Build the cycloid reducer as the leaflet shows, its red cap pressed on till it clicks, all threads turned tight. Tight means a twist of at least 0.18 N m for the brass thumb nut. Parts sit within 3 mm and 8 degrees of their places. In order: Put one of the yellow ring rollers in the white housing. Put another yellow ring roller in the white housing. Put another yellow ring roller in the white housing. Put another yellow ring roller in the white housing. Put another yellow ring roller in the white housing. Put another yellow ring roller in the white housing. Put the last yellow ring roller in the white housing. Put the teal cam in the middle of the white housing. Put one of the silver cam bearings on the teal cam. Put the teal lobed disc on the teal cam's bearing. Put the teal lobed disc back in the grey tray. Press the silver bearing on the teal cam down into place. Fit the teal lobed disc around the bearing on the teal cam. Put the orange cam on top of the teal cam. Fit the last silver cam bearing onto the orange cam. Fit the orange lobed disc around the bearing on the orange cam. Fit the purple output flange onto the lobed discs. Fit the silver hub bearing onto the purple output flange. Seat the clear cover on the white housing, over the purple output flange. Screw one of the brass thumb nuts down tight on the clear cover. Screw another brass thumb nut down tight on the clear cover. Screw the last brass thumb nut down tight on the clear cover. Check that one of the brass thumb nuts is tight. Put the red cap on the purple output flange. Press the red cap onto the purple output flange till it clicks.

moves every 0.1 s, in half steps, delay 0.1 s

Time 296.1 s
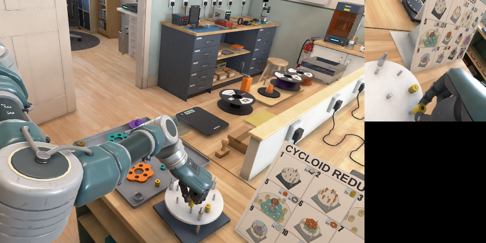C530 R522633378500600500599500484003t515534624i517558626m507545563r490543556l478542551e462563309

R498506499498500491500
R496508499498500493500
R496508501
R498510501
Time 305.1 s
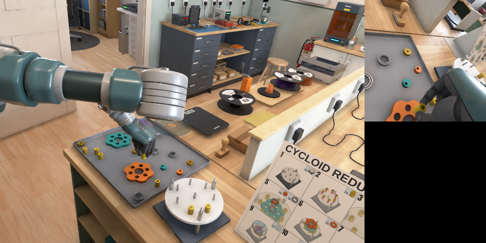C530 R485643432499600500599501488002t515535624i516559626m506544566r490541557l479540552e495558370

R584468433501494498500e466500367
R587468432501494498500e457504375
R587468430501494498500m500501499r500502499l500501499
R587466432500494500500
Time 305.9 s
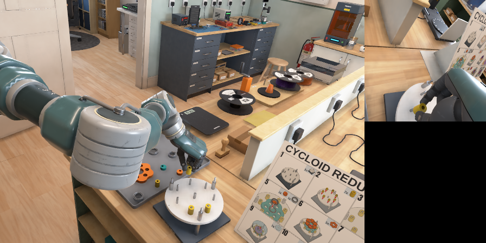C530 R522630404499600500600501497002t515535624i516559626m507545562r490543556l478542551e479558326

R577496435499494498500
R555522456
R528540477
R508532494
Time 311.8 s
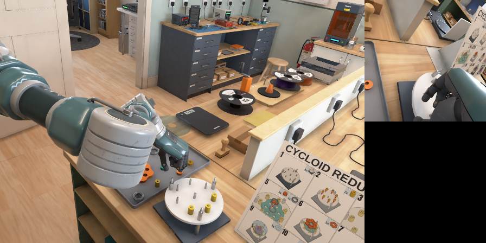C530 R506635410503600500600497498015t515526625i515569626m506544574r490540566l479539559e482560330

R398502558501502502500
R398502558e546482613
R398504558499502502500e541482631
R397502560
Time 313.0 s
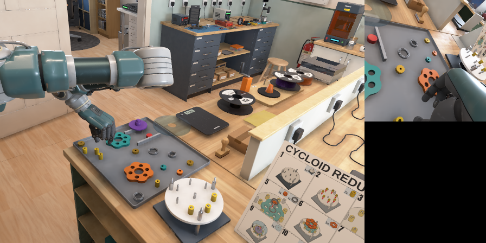C530 R445641445500600500600500493015t515526625i515569626m506544574r490540566l479539560e487560412

R488536505
R496514501
hold
hold
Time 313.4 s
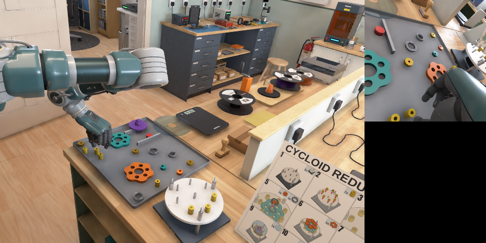C530 R443648446499600500600501493015t515526625i515569626m506544574r490540566l479539560e484563419

R498514499
R499530498
R499540498
R498538499
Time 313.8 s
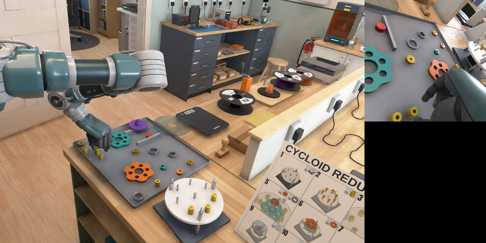C530 R443652446499600500600501493015t515526625i515569626m506544574r490540566l479539560e484565419

R496532499501498498500
R496524499
hold
R498504499
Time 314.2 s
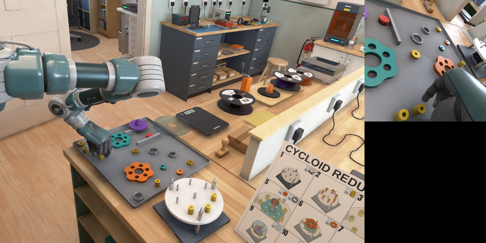C530 R443658445500600500600500494015t515526625i515569626m506544574r490540566l479539560e482570420

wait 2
Rt500504500i500494500
Rt501506500i501492500
Ri501492500
Rt500506499i501492499
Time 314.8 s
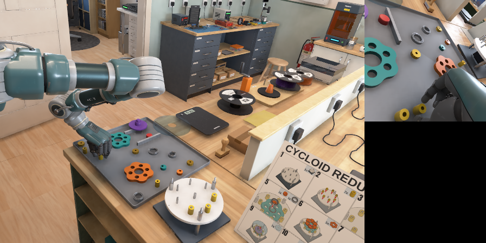C530 R443658445500600500600500494010t515529625i515564626m506544574r490540566l479539560e482570420

Rt500505500i501492500
Rt500501499i500497499
Rt501506498i501493497m500500499l500500499
Rt502512496i502488495m501500497r500500497l500500497
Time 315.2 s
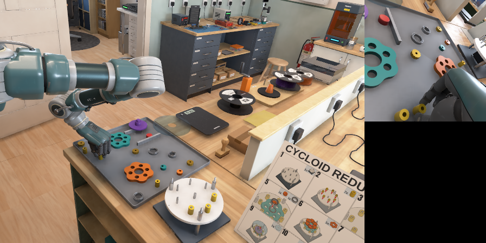C530 R443658445500600500600500494004t515532625i516558627m506544574r490540566l479539560e482570420

R498496499t502516495i503486495
R504476495i502487495m500500497r500500497
R513456485i502486495m500500497r500500497l501500498
R533448464m500500497l501501498
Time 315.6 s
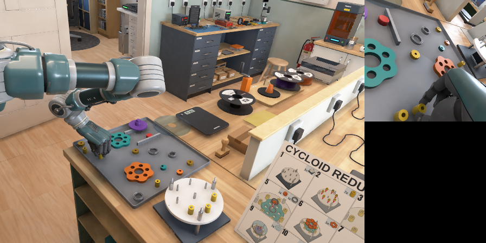C530 R443656445500600500600500494003t515533624i517557626m507544571r490540563l479539557e483569420

R556450445m500500497r500500497l501501498
R573456434m500500497r500500497l500500498
R578462431
R579466429m500500497r500501497l500500498e531456353
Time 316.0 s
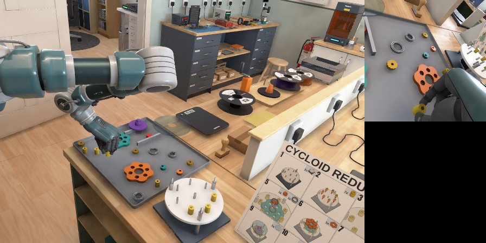C530 R454646435500600500600500494003t515533624i516557626m506544568r490540560l479540554e491557404

R577468431500500500500e519488322
R577468429e501510298
R578468427m500501498r499501499l500501499e476526291
R579468429e452534294
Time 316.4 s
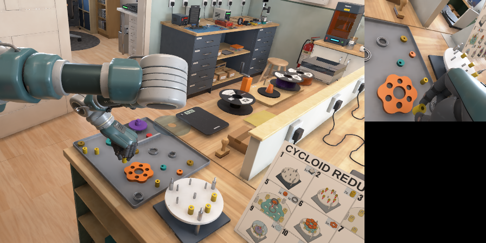C530 R471640421499600500600501494003t515533624i516557626m506544565r491541557l479540552e495553369

R579468429e432534313
R581468428m500500499r500502499l500501499e417524340
R581466428
R581468428500502500500
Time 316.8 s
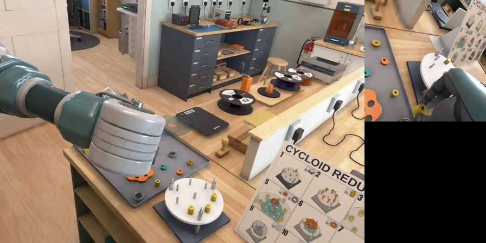C530 R489633406500600500600500494003t515533624i516557626m507545563r490542556l478541551e483559331

R579472429
R578482431
R573498436
R551522454
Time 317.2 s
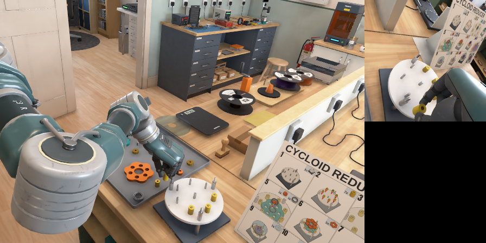C530 R506627392500600500600501493003t515533624i516557626m507545563r490543556l478542551e466563312

R526540476
R506534493
hold
hold
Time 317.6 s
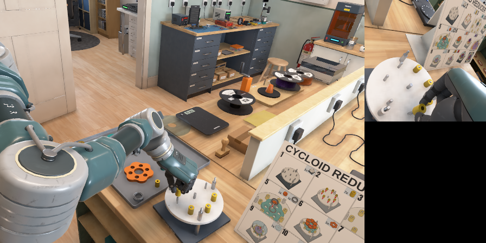C530 R513633385500600500600500493003t515533624i516557626m507545563r490543556l478542551e463563310

hold
R498500501499500496500
R496500501500500494500t503514496
R494502500500500492500
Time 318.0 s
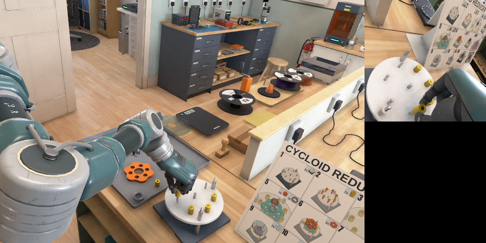C530 R513633385501600500600499493003t515533624i516557626m507545563r490543556l478542551e463563310

R494502498500500492500
R496504501
R498506501
R498508501
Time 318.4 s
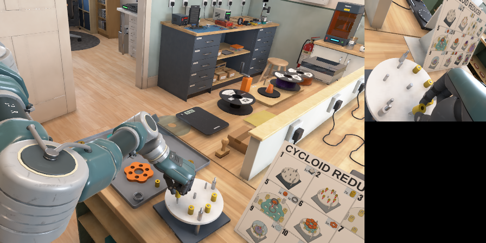C530 R513634385506600500600494493003t516533624i516557626m507545563r490543556l478542551e463563309

R498510499
R498508501
hold
hold
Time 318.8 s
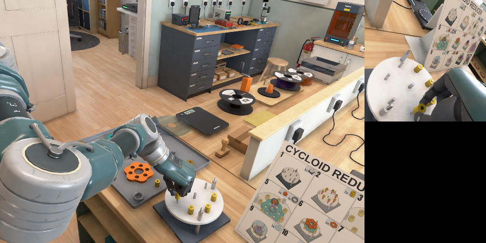C530 R513636385506600500600494493003t516533624i516557626m507545563r490543556l478542551e464563310

hold
R496504501
R496512501
R498518499
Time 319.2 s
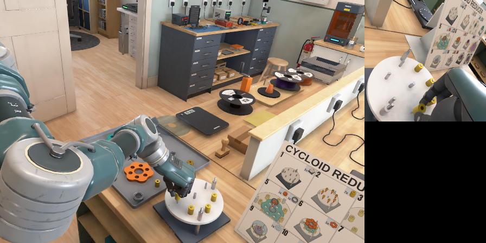C530 R513637385506600500600494493003t516533624i516558626m507545563r490543556l478542551e464563310

R498516501
R498512501
R498508501
hold
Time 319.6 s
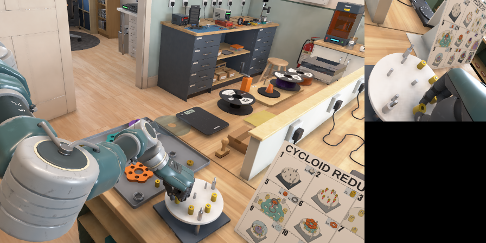C530 R513640385505600500600495493003t516533624i516558626m507545563r490543556l478542551e465563311

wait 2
Rt501507498i501493498
R498498501t499500500i500499500
R498496501t500499500i500501500
R498492501t500498500i500501500
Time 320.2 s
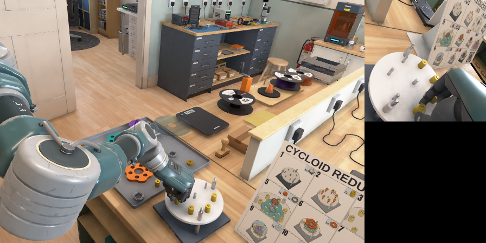C530 R513641385505600500600495493004t515533624i516559626m507545563r490543556l478542551e466562311

R494476507t501498500i500502500
R489458516t501497500i500502500
R479450544499500502500t500494500i499509499m500498503r500499504l500499503
R467454570t500496500i499507499m500499503
